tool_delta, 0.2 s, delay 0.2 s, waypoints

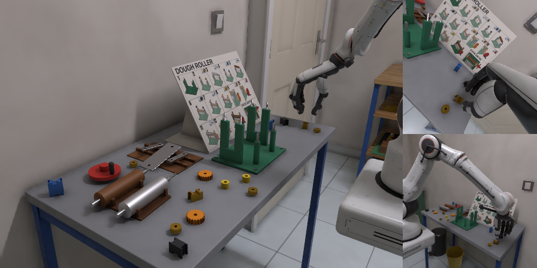R 407 421 1285, 0 100 0, -92 0 38, 28, tips 21 42 177, 30 91 178, 6 91 178, -18 92 173, -39 95 155. Base. Camera 496, 0 38 93, 100 -1 0

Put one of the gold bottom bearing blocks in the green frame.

R495498508500500500501t500500500i500500500m500500500r500500500l500501500 B500500500
